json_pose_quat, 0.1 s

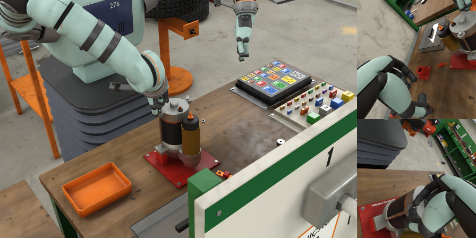R 419 -47 181, 0 0 -100, -55 83 0, 2, tips 15 27 91, 16 46 92, 6 38 53. L 442 213 253, 0 0 -100, -77 64 0, 15, tips 14 -20 91, 14 -59 92, 6 -37 62. Base. Camera 1133 -520 795, -64 48 -60, 62 79 -3
{"right": {"position": [0.419, -0.047, 0.181], "rotation": [0.001, -0.288, 0.958, 0.002], "gripper": 0.002, "thumb": [0.015, 0.027, 0.091], "index": [0.016, 0.046, 0.092], "middle": [0.006, 0.038, 0.053]}, "left": {"position": [0.442, 0.213, 0.253], "rotation": [0.000, -0.425, 0.905, 0.000], "gripper": 0.015, "thumb": [0.014, -0.020, 0.091], "index": [0.014, -0.059, 0.092], "middle": [0.006, -0.037, 0.062]}, "base": [0.000, 0.000, 0.000]}

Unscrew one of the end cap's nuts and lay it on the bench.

{"right": {"position": [0.420, -0.048, 0.179], "gripper": 0.007, "thumb": [0.015, 0.023, 0.091], "index": [0.016, 0.049, 0.092]}, "left": {"position": [0.443, 0.213, 0.252], "gripper": 0.016}}
